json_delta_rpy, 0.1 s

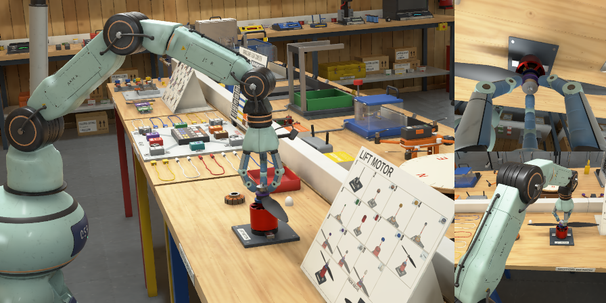R 577 -145 132, -1 0 -100, -9 -100 0, 33, tips 0 -24 146, 21 12 147, -22 12 147. Base. Camera 602 -1868 662, -6 97 -25, 100 5 -6

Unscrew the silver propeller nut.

{"arm": {"position": {"x": -0.1, "y": -0.4, "z": -0.1}, "rotation": {"roll": -0.6, "pitch": -0.3, "yaw": -12.0}}}
